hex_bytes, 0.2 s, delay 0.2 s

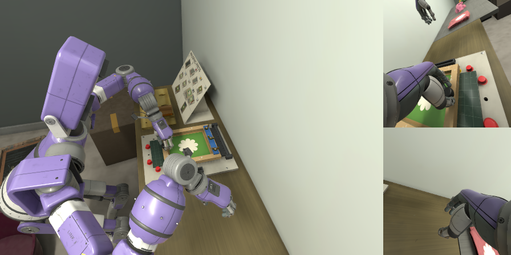R 75 630 283, 0 100 0, 98 0 -19, 46, tips 15 17 125, 21 77 126, 4 77 126, -13 77 122. L -132 752 628, 0 100 0, -69 0 72, 27, tips 16 -24 124, 23 -66 126, 5 -67 125, -10 -42 57. Base. Camera 822, 0 71 71, 100 0 0

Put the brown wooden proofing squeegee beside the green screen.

80080080080080080085D8008008008008008008008008008008008007E38227A78008008009848008008008008128028008008008007FC813800800800
